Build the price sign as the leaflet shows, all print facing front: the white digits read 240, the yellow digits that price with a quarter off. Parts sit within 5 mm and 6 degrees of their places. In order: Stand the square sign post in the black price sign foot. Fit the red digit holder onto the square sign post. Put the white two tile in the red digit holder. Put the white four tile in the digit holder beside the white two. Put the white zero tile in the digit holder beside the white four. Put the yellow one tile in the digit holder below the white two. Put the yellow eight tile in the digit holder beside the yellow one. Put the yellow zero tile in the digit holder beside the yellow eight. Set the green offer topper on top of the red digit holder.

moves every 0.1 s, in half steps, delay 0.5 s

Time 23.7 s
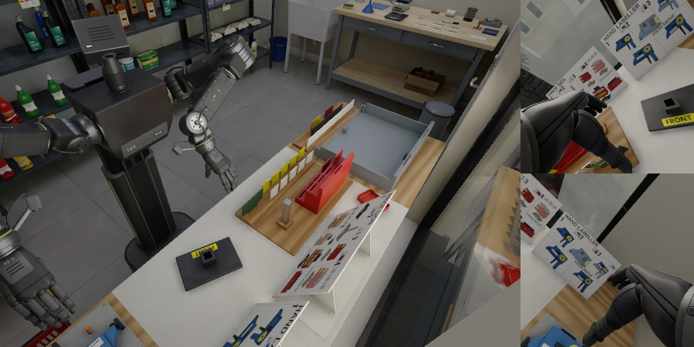C545 R411632305500600500578500437081t513490603i518589604m503590605r489590602l476588586e337597369 L470669410500600500422500562081t513510603i518411604m503410605r489410602l476412586e483599490

E600482
E568488
hold
hold
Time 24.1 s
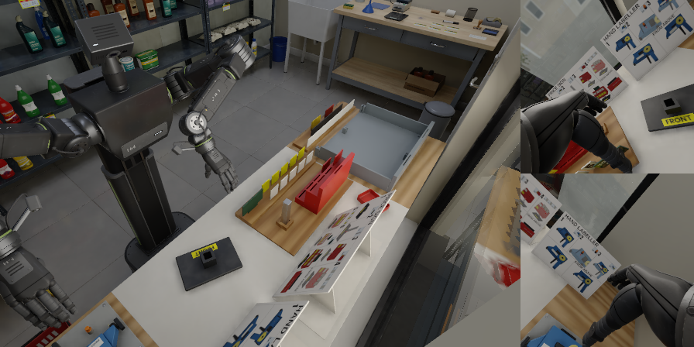C545 R410632305500600500578500437081t513490603i518589604m503590605r489590602l476588586e337597369 L470669410500600500422500562081t513510603i518411604m503410605r489410602l476412586e483599490

hold
hold
hold
hold
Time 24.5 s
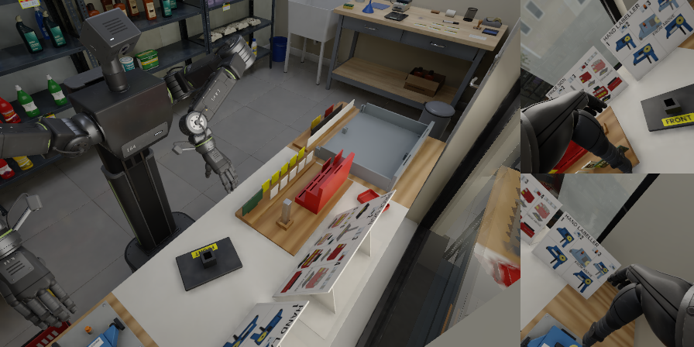C545 R411632305500600500578500437081t513490603i518589604m503590605r489590602l476588586e337597369 L470669410500600500422500562081t513510603i518411604m503410605r489410602l476412586e483599490

L521506504t500499500i500501500m500502500r500502500l500501501
L546516506t500493501i500507501m500507500r500507500l500505503
L583528509t500489501i500512501m500512500r500512500l500509504
L610538510t500485501i500514501m500512500r500512500l500509504
L628544513t500487500i500512500m500512500r500512500l501508503e534544537
L637546513497500499500t500488500i500511500m500512500r500512500l500509502e531546536
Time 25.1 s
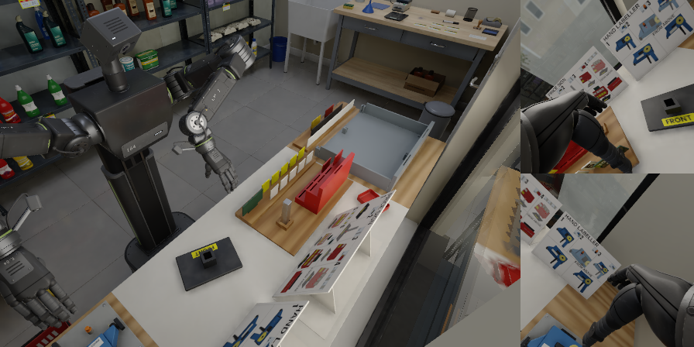C545 R410632305500600500578500437081t513490603i518589604m503590605r489590602l476588586e337597369 L470669410500600500422500562081t513510603i518411604m503410605r489410602l476412586e483599490

L640546514497500497500t500494500i500510500m500512500r500511500l500509501e529548531
L640544514t500489499i500504500m500503500r500506500l500507500e527548525
L640542514t500499500m500501500r500501500l500501500e523550518
L637540513t500499500i500502500m500501500r500502500l500503500e524562515
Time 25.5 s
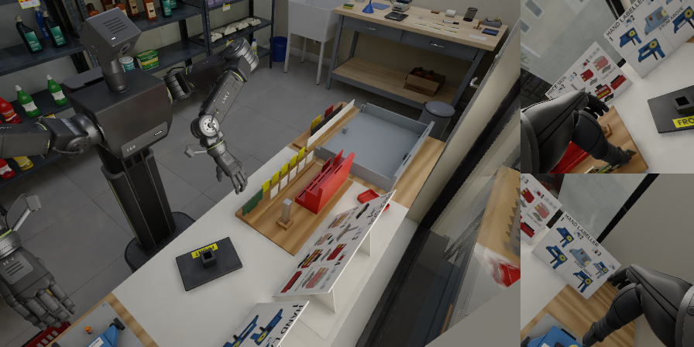C545 R410632305500600500578500437081t513490603i518589604m503590605r489590602l476588586e337597369 L481673411500600500422499562065t513500605i518423606m503421605r490421602l476420590e487604494

L621534512t501488498i500510498m500507499e521562508
L596528510500500500500t500499500i500502500m500502500
L562526507t500491499i500504500m500503500
R497498503 L531526506t499505501i500496501m500499501
